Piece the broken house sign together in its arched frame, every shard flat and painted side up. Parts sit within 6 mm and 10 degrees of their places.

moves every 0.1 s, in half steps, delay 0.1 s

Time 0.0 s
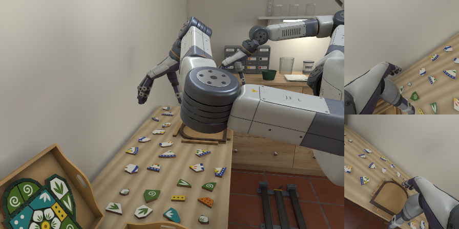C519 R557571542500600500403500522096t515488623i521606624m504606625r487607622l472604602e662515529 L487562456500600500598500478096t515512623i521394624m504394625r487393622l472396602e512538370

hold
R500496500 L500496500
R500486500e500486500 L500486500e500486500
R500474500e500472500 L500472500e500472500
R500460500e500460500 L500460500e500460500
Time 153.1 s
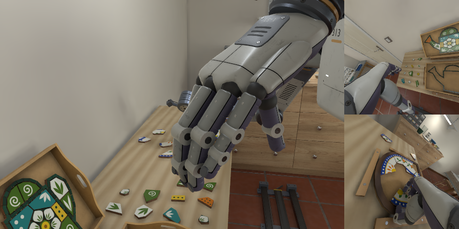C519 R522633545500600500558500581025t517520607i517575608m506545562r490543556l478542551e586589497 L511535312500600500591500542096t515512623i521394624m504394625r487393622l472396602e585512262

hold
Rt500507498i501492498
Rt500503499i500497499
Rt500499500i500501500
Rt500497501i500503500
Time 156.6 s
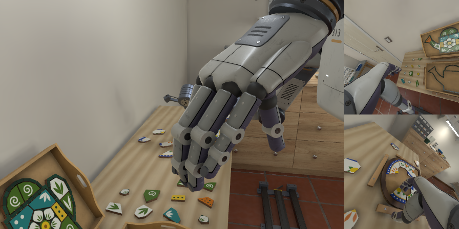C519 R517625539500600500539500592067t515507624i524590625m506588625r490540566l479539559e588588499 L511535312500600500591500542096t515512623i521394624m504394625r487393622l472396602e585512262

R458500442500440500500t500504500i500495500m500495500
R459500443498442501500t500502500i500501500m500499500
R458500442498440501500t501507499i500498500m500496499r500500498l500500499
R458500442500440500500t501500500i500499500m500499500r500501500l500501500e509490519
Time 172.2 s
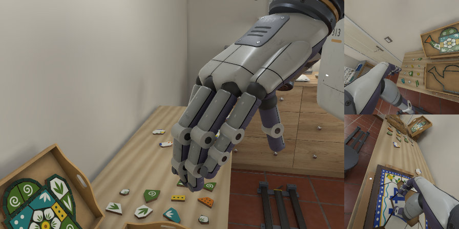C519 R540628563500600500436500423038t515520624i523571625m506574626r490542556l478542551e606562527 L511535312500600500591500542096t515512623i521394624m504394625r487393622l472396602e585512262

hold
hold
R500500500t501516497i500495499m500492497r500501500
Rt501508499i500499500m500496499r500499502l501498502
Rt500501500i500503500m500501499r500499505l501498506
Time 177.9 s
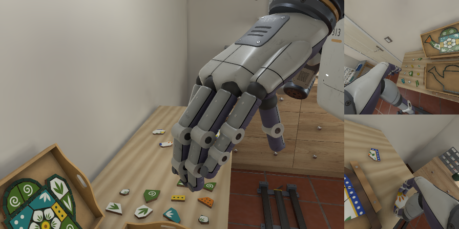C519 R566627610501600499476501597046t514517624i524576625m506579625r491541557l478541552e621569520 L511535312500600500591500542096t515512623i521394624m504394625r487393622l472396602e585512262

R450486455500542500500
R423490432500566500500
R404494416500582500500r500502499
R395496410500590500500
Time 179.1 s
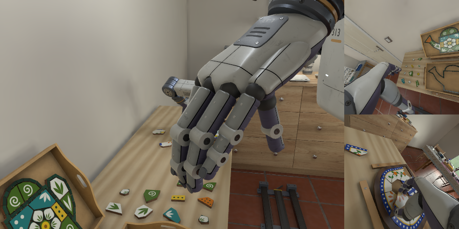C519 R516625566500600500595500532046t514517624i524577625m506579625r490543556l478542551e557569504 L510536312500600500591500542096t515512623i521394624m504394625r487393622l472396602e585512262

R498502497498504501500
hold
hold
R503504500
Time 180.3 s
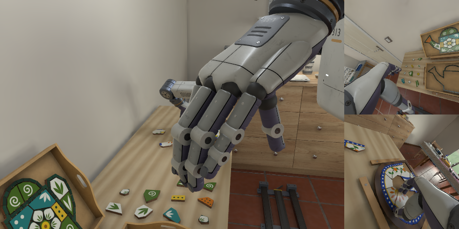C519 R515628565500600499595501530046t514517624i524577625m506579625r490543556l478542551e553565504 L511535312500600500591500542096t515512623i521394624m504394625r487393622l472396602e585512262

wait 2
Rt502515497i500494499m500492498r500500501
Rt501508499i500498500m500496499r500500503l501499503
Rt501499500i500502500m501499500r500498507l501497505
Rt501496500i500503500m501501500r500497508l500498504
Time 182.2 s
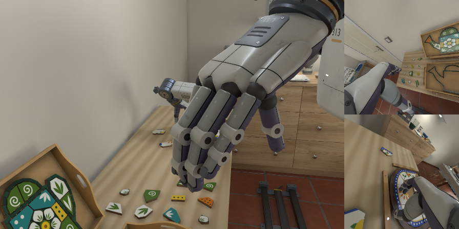C519 R506625565500600499568500573051t515514624i524580625m506580625r490540566l479539559e557572502 L511535312500600500591500542096t515512623i521394624m504394625r487393622l472396602e585512262

R446500497500412500500
R446500497500412500500
R444500498501412502500
R444500498500412503500
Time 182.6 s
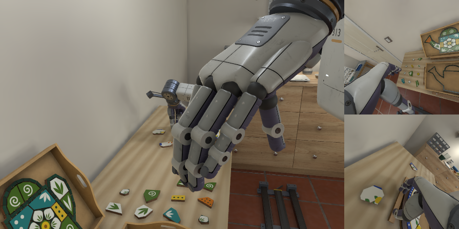C519 R494625564501600499512500599051t515514624i524580625m506580625r490540566l479539559e566576504 L511535312500600500591500542096t515512623i521394624m504394625r487393622l472396602e585512262

R447500499498414501500
R447504499498414501500
R447510499500414503500
R454510501500424503500
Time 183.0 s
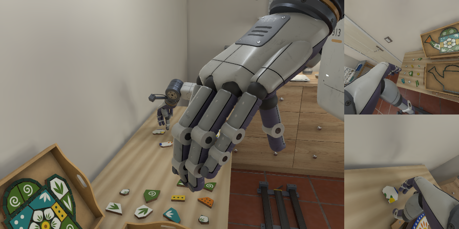C519 R483626563501600499451501587051t515514624i524580625m506580625r490540566l479539559e571575508 L511535312500600500591500542096t515512623i521394624m504394625r487393622l472396602e585512262

R467508502501446502500
R480504503500468503500
hold
hold
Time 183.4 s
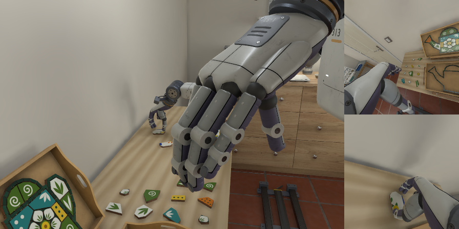C519 R477628563501600500424501565051t515514624i524580625m506580625r490540566l479539559e569572511 L511535312500600500591500542096t515512623i521394624m504394625r487393622l472396602e585512262

hold
R500512500500498500500
R500524500
R500524500500498500500
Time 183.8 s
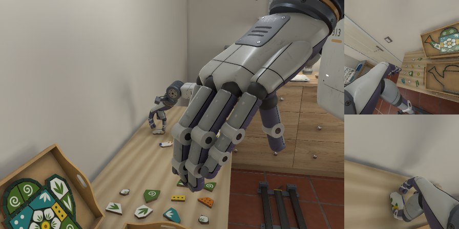C519 R477629563500600500424500565051t515514624i524580625m506580625r490540566l479539559e569571511 L511535312500600500591500542096t515512623i521394624m504394625r487393622l472396602e585512262

R500514500
hold
hold
Rt500506500i500494500m500494500
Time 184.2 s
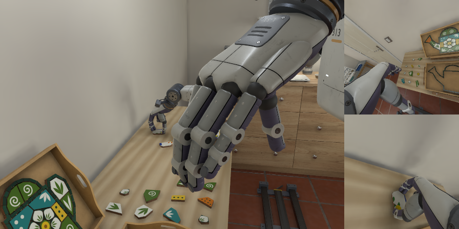C519 R477631563500600500423500564051t515514624i524580625m506580625r490540566l479539559e568572511 L511535312500600500591500542096t515512623i521394624m504394625r487393622l472396602e585512262

Rt500512500i500488500m500488500
Rt500512500i500488500m500488500
Rt500511500i500502500m500501500
Rt500505498i500499499m500497498
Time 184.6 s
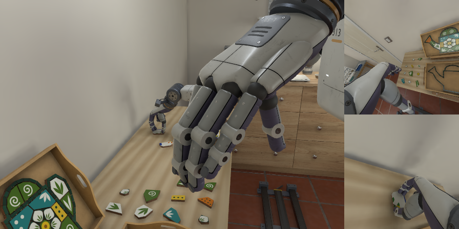C519 R477631563500600500423500564039t515518625i524572626m507574626r490540566l479539559e568572511 L511535312500600500591500542096t515512623i521394624m504394625r487393622l472396602e585512262

Rt501512497i499496498m499494497r500500497l500500498
Rt501516496i499491498m499490497l501500497
Rr500500497
R500504500r500500497l501501497
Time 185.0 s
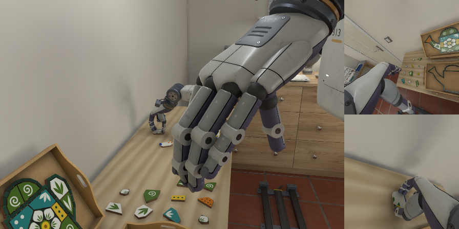C519 R477631563500600500423500564040t514519624i523573625m506575625r490540563l479539557e568572511 L511535312500600500591500542096t515512623i521394624m504394625r487393622l472396602e585512262

Rr500500497
Rl500500498
Rr500500497l500500498
R500502500
R500500500
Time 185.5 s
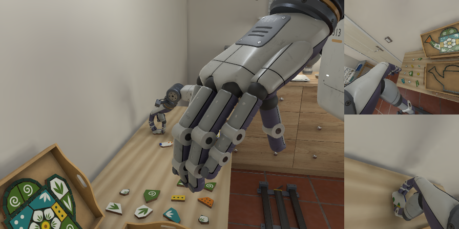C519 R477631563500600500423500564040t514519624i523573625m506575625r490540560l479540554e568572511 L511535312500600500591500542096t515512623i521394624m504394625r487393622l472396602e585512262

R501496502r500501498l500501498
R501488502
R500482500
R500478500r499501499l500501499
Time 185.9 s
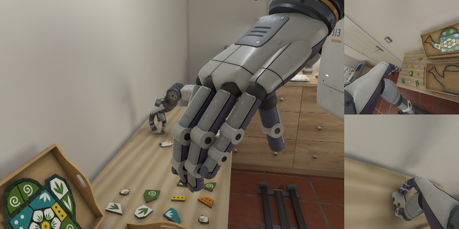C519 R477630563500600500423500564039t514519624i523573625m506575625r490541557l479541552e569572511 L511535312500600500591500542096t515512623i521394624m504394625r487393622l472396602e585512262

R510478497500504500500
R530480493500514500500
R564486486500528500500r500502499e569526509
R601490479500544500500
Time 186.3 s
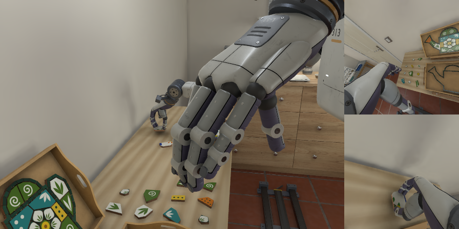C519 R479626563500600500426500567039t514519624i523573625m506575625r490541557l478542551e573573512 L511535312500600500591500542096t515512623i521394624m504394625r487393622l472396602e585512262

R626494475499556498500
R634498474499560498500
R632500474500560500500
R633504472500560500500
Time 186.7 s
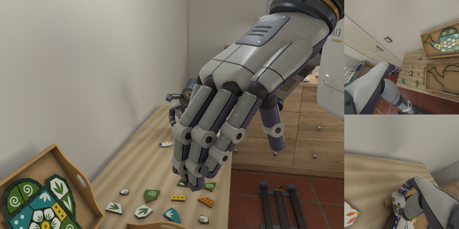C519 R503624558500600500454500589039t514519624i523573625m506575625r490543556l478542551e593581511 L511535312500600500591500542096t515512623i521394624m504394625r487393622l472396602e585512262

R614506476499552498500
R586510482499540498500
R550508491499524498500
R522506496
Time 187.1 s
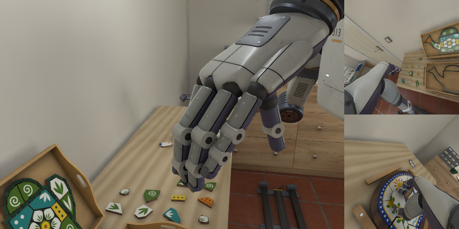C519 R526625553499600500489500599039t514519624i523573625m506575625r490543556l478542551e608587502 L511535312500600500591500542096t515512623i521394624m504394625r487393622l472396602e585512262

hold
hold
hold
R500502500
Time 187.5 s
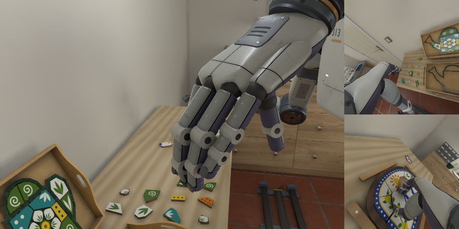C519 R529626553500600500493500600039t514519624i523573625m506575625r490543556l478542551e609588501 L511535312500600500591500542096t515512623i521394624m504394625r487393622l472396602e585512262

R498504501
R498508501
R500510500
R500508500
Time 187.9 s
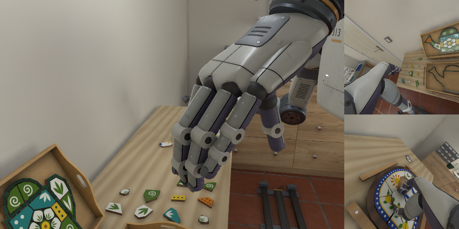C519 R528627553500600499493501600039t514519624i523573625m506575625r490543556l478542551e609588501 L511535312500600500591500542096t515512623i521394624m504394625r487393622l472396602e585512262

R500506500
hold
hold
hold
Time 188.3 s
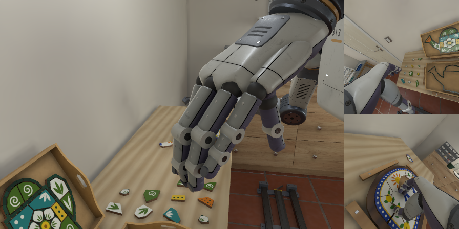C519 R528628553500600499493501600039t514519624i523573625m506575625r490543556l478542551e609588501 L511535312500600500591500542096t515512623i521394624m504394625r487393622l472396602e585512262

Rt502515497i500493499m500492498r500500501
Rt502508499i500498500m500496499r500498503l501498502
Rt501500500i500503501m500501500r500499505l500499504
Rt501497500i500504500m500502500r500498506l500498505
Ri500505500m500502500l500499504
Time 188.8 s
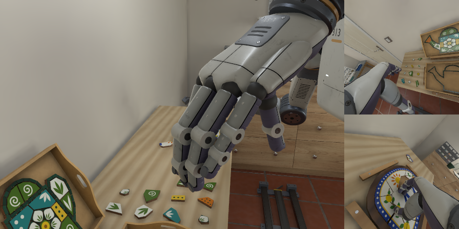C519 R528628553500600499493501600040t514520624i524573625m506575625r490541559l479540553e609588501 L511535312500600500591500542096t515512623i521394624m504394625r487393622l472396602e585512262

Ri500503500r500500502l500500502
Ri500501500r500500502l501500502
Rr500500502
R500496500
R500488500r500500502l500500502
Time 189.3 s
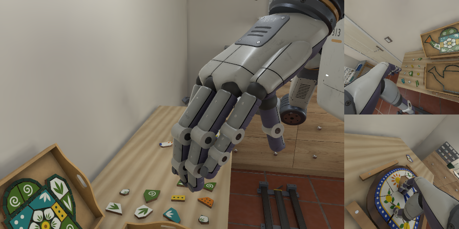C519 R528628553500600499493501600046t515517624i524577625m506577625r490541564l479539558e609588501 L511535312500600500591500542096t515512623i521394624m504394625r487393622l472396602e585512262

R497484490500490500500t500503500i500499500m500499500e510494510
R496488471500476500500t501508499i500496500m500496499r500499500l500500501e524492510
R491494440500454500500t500503500i500499500m500499500r500500501e545490507
R483496409500428500500t500508499i500495500m500495499r500500499l500500499e561482510
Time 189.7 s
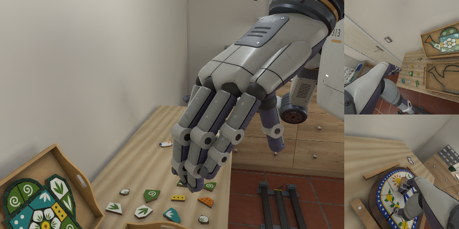C519 R528626551500600500486500599042t515519624i524576625m506576625r490541566l478539559e611587502 L511535312500600500591500542096t515512623i521394624m504394625r487393622l472396602e585512262

R480498388500410500500t500501500i500499500m500499500r500500501l501500500
R479500379500402500500t500507499i500496499m500497499r500500499l500500499
R478500378498400501500t500496501i500501500m500501501r500500501l500500501
R478500378497400500500i500501500
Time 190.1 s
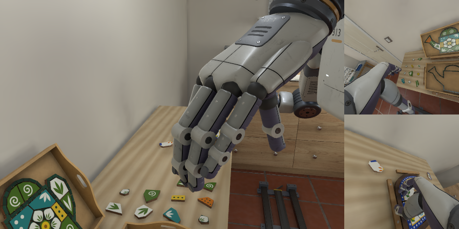C519 R524625530501600500433500575033t515524624i524573625m506573625r490540566l479539559e624582505 L511535312500600500591500542096t515512623i521394624m504394625r487393622l472396602e585512262

R478498378497400500500e501438569
R476498379498402501500e475432575
R476498379498402501500e451432575
R478498378498400501500e425434570
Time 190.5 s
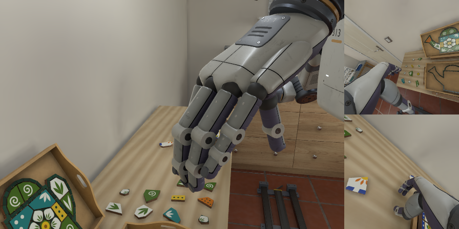C519 R520625504501600501401501514038t515521625i524574625m506574626r490540566l478539560e624571518 L511535312500600500591500542096t515512623i521394624m504394625r487393622l472396602e585512262

R477496380498402501500e407446555
R477496380497402500500e396470531
R477496380499400498500e392502502
R476496379498400501500e392532474
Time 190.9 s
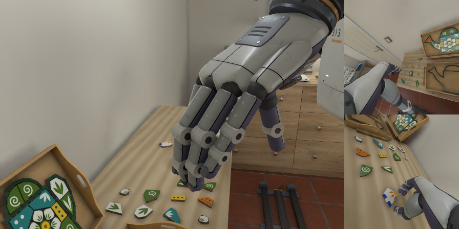C519 R515624479501600501415501447038t515520625i524574625m506574626r490540566l478539560e607561529 L511535312500600500591500542096t515512623i521394624m504394625r487393622l472396602e585512262

R475496380498402501500e390550451
R475496377497400500500e382556433
R475494377499400498500e376550417
R476496379500402500500
